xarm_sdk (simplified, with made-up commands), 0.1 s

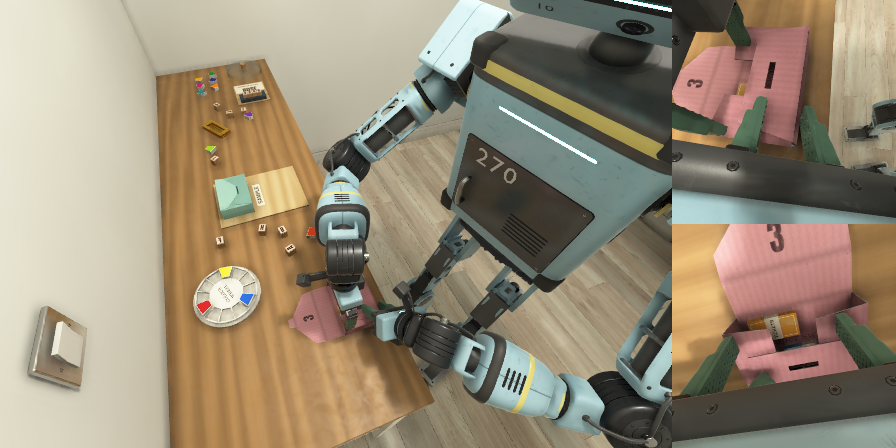R 431 -88 852, 1 0 -100, -25 -97 -1, 101. L 373 -36 852, 3 -74 -67, -92 24 -30, 36. Base. Camera 621 171 1573, -34 -51 -79, -83 55 0
right.set_servo_cartesian([430.8, -87.6, 852.4, -179.6, -0.3, -14.7])
right.set_gripper_position(784)
left.set_servo_cartesian([372.6, -35.9, 852.3, -156.1, -42.6, -121.3])
left.set_gripper_position(276)
base.move(0.0, 0.0, 0.0)

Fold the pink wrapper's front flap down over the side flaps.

right.set_servo_cartesian([430.2, -88.8, 856.4, -180.2, -0.2, -14.8])
right.set_gripper_position(783)
left.set_servo_cartesian([373.8, -36.5, 852.3, -156.1, -42.6, -121.2])
base.move(0.0, -0.1, 0.0)
